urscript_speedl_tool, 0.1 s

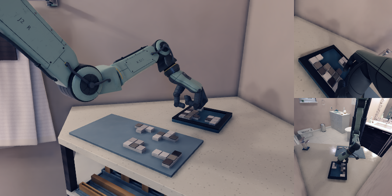R 169 311 814, 1 100 2, 94 -1 -34, 18, tips 22 29 129, 23 80 130, 8 52 89, -13 49 80. Base. Camera 362, 0 31 95, 100 1 0

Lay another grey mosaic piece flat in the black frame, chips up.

speedl(in_tool([-0.164, -0.021, -0.012, -0.06, -0.03, -0.69]), a=5)
rq_move(224)
set_thumb([0.000, 0.024, 0.003])
set_index([0.000, 0.000, 0.000])
set_middle([0.000, 0.000, 0.000])
set_ring([0.000, 0.000, 0.000])
set_base([0.000, 0.000, 0.00])
